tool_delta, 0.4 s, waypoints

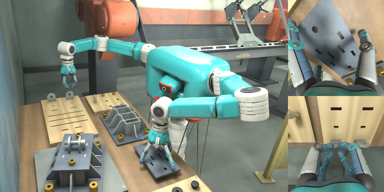R -391 525 1189, 0 100 0, -95 0 31, 19, tips 0 -16 123, 16 0 123, 0 16 123, -16 0 123. L 90 595 716, -1 100 0, -82 -1 -57, 126, tips 0 73 123, 98 0 106, 0 -73 123, -98 0 106. Base. Camera 616, 3 43 90, 100 -7 0

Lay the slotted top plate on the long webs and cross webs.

R500501501500500500499i500500500m500500499r499500500 L500500519t500500500i500500500r500500500 B500500501
